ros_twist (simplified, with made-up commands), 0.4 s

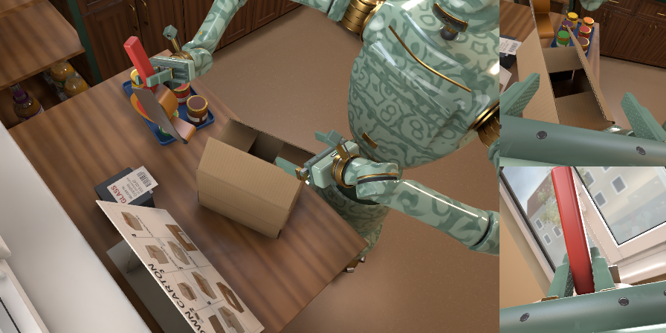R 696 -337 361, 86 33 39, 46 -83 -30, 22. L 502 -4 331, 2 -84 -54, -100 -3 1, 110. Base. Camera 939 270 1054, -37 -36 -86, -79 60 9

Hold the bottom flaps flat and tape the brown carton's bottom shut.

right_twist: {linear: {x: 0.000, y: 0.000, z: 0.000}, angular: {x: 0.00, y: 0.00, z: 0.00}}
right_gripper: {position: 0.000}
left_twist: {linear: {x: 0.000, y: 0.000, z: 0.000}, angular: {x: 0.00, y: 0.00, z: 0.00}}
left_gripper: {position: 0.110}
cmd_vel: {linear: {x: 0.001, y: 0.050}, angular: {z: -0.077}}
